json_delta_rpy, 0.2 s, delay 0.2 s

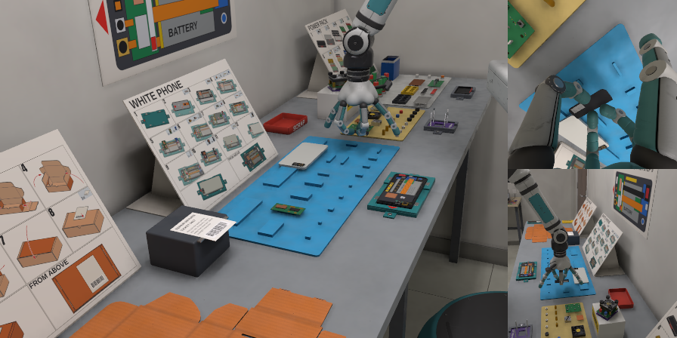R 489 -90 55, 0 1 -100, 33 94 1, 22, tips 0 -19 132, 99 -32 140, 11 16 132, -11 16 132, -99 -32 140. Base. Camera 519 1361 576, 16 -90 -39, -99 -15 -6

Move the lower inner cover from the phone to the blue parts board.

{"arm": {"position": {"x": 1.2, "y": -1.6, "z": -15.5}, "grip": 0.12}}
